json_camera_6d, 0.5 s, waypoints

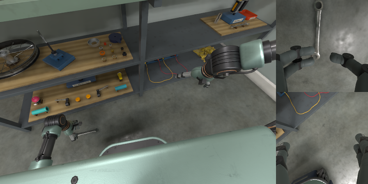R 272 -59 565, 5 14 99, 96 26 -8, 126, tips 0 -75 146, 12 74 147, -12 74 147. L -420 276 770, 1 53 85, 26 82 -51, 26, tips 0 23 130, 12 -21 131, -12 -21 131. Base. Camera 919, 0 -53 -85
{"right": {"position": [0.272, -0.059, 0.565], "rotation": [0.273, -0.954, 0.121, 0.961, 0.264, -0.082], "gripper": 0.126, "thumb": [0.000, -0.075, 0.146], "index": [0.012, 0.074, 0.147], "middle": [-0.012, 0.074, 0.147]}, "left": {"position": [-0.420, 0.276, 0.770], "rotation": [0.964, -0.228, 0.136, 0.265, 0.816, -0.514], "gripper": 0.026, "thumb": [0.000, 0.023, 0.130], "index": [0.012, -0.021, 0.131], "middle": [-0.012, -0.021, 0.131]}, "base": [0.000, 0.000, 0.000]}

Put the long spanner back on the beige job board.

{"right": {"position": [0.271, -0.059, 0.565], "rotation": [0.273, -0.954, 0.121, 0.961, 0.264, -0.082], "gripper": 0.126, "thumb": [0.000, -0.075, 0.146], "index": [0.012, 0.074, 0.147], "middle": [-0.012, 0.074, 0.147]}, "left": {"position": [-0.418, 0.302, 0.859], "rotation": [0.966, -0.218, 0.136, 0.257, 0.821, -0.510], "gripper": 0.026, "thumb": [0.000, 0.023, 0.130], "index": [0.012, -0.021, 0.131], "middle": [-0.012, -0.021, 0.131]}, "base": [0.000, 0.000, 0.000]}
